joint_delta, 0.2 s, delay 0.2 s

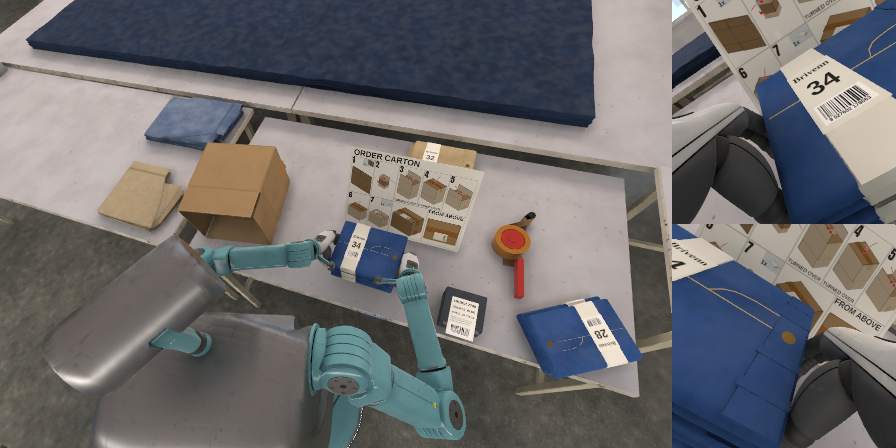R joints -19 38 15 128 28 -66 40, 378 -374 835, 7 19 -98, 93 -37 0, 64, tips 14 7 125, 21 87 125, 4 86 125. L joints 62 -3 -86 83 20 -71 82, 447 -158 833, -4 -19 -98, -98 22 0, 64, tips 15 -7 125, 22 -86 125, 4 -86 125. Torso joints 308. Base. Camera -12 -297 1850, 49 12 -87, 6 -99 -11

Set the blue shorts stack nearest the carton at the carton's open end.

R503495493509490497506480t502513499i500491500m500497500 L500487500498497493508482t500495500i500503500m500503500 B490514514
